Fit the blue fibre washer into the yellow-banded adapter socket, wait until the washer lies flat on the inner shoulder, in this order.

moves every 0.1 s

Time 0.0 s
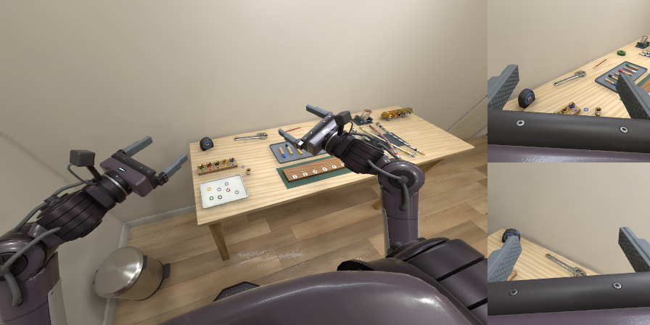C548 R536571366445507584576461553110e584617254 L446571333545507589589508454110e415622221

R500499499 L500499499
R497503500499500499500
R493510503496499498492
R488519507492498496500
R482529510488497494486
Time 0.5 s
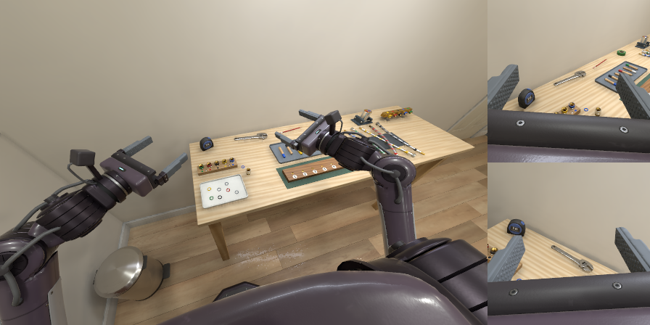C548 R532578368444517581573463558095e586616257 L446571333545507589589508454110e414622221

R479534512486496493500
R479536512486496493485e508489530
R480537512486497493500e504490531
R480537511486497492486e502489533
R480537511486496492500e498489534
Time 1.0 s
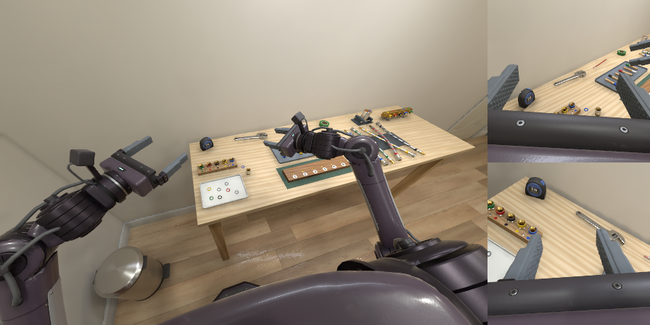C548 R521599376443546569563471572060e591610273 L446571333545507589589508455110e414622221

R480538511486496493485e493489534
R481538511485496493500e489491534
R482538510485496492485e484492534
R481538510486497492500
R481538510486497493495
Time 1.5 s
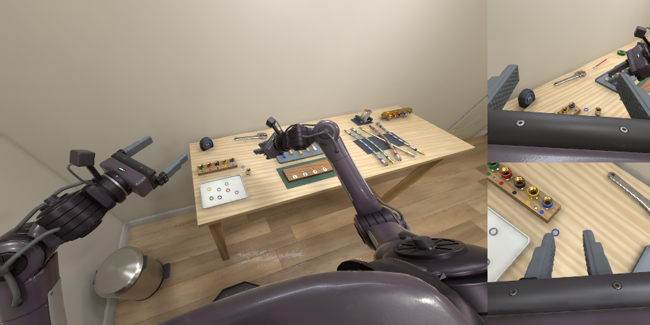C548 R510621383447570549555484582026e584605291 L446571333545507589589508455110e415622221

R482539509486496493500
R482539508486496493500e480483533
R485537508487497493500e481480531
R489532507488497494500e476484526
R491524504492498496500e478492516
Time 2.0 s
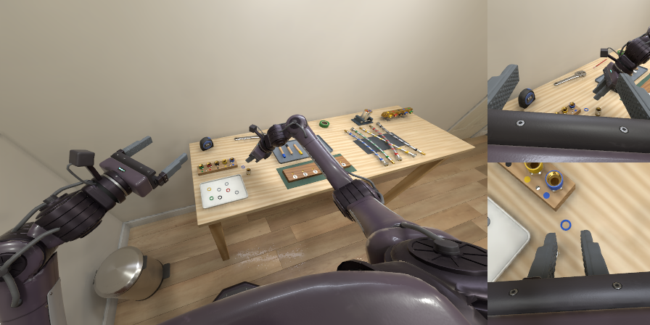C548 R503640387454584527549499587026e572597306 L446571332545507589589508455110e415622221

R494516502
R498508500500500499500
hold
hold
R500499499
hold
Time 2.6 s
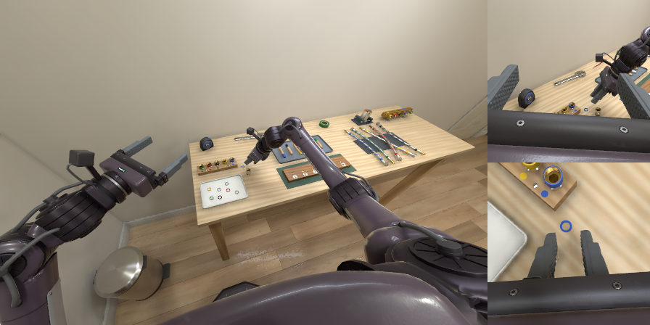C548 R501645388455586525548500588026e569597308 L446571332545507589589508454110e415622221

hold
hold
R500498498
hold
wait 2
R496503500498500497500
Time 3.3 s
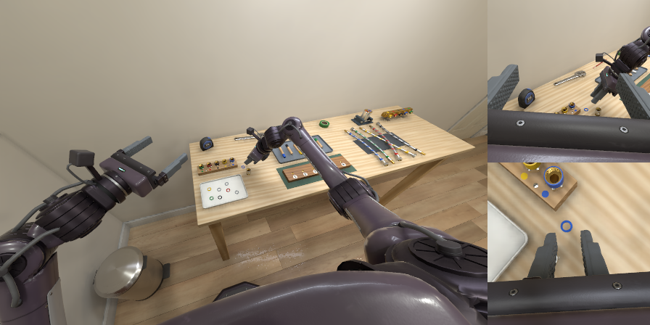C548 R501644388455586525548500588026e569597308 L446571332545507589589508454110e415622221

R492507501496500494500
R489511503495500491500
R488514503495500489500
R489515503495500489500
R493515502495500490500
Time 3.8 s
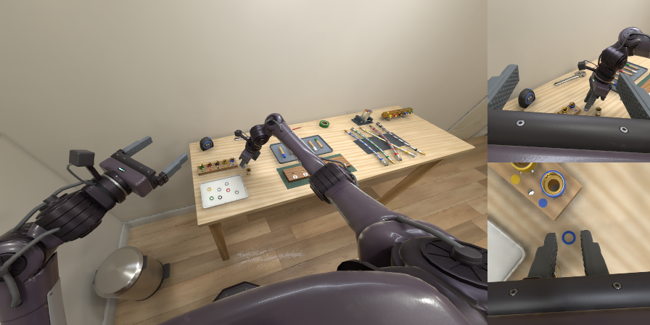C548 R496651390470594516548500588026e556590316 L446571332545507589589508455110e415622221

R496513500496500492500
R498512499497500494500
R500508499
R501505499
hold
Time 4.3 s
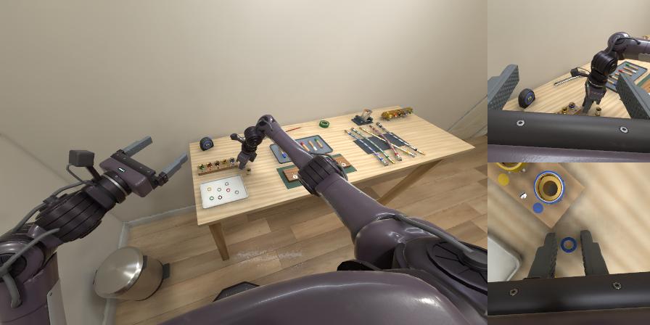C548 R494657391479597511548500588026e548586318 L446571332545507589589508454110e415622221

R500500498
L500500499
hold
R500500498500500500497
R500500498500500500496
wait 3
